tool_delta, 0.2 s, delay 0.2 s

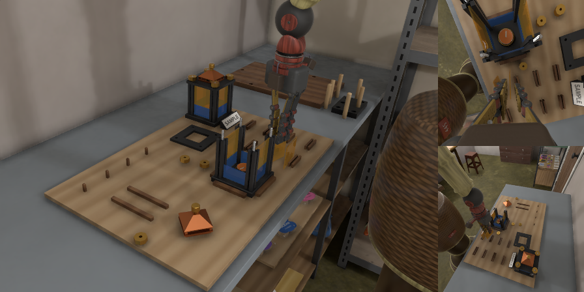R 170 452 862, 0 100 0, -67 0 74, 17. Camera 546, 2 50 87, 100 -5 0

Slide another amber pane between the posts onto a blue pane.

R500499515500500500500
